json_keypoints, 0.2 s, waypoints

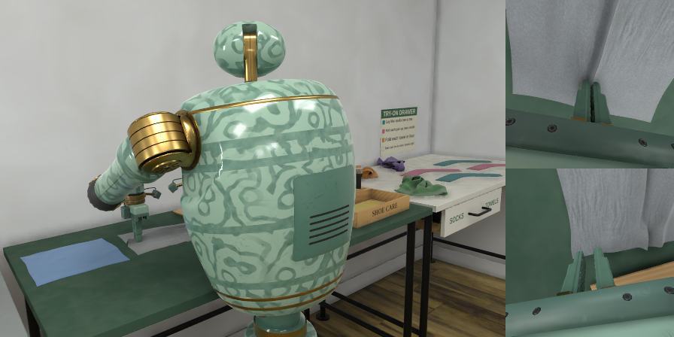R 482 -86 49, 4 1 -100, 100 -7 4, 14. L 587 88 13, 0 0 -100, -100 6 0, 2. Base. Camera -649 601 466, 76 -62 -18, -64 -77 -3
{"right": {"points": [477.0, -86.5, 169.2, 465.1, -84.5, 48.6, 499.2, -87.0, 50.0]}, "left": {"points": [587.1, 87.2, 133.3, 576.3, 88.4, 13.3, 598.5, 87.0, 13.4]}, "base": [0.0, 0.0, 0.000]}

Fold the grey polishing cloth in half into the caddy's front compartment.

{"right": {"points": [501.3, -88.2, 172.1, 498.3, -86.1, 50.9, 532.2, -88.6, 54.9]}, "left": {"points": [587.0, 87.3, 129.8, 577.0, 88.2, 9.8, 596.9, 87.0, 9.8]}, "base": [0.0, -0.1, 0.000]}
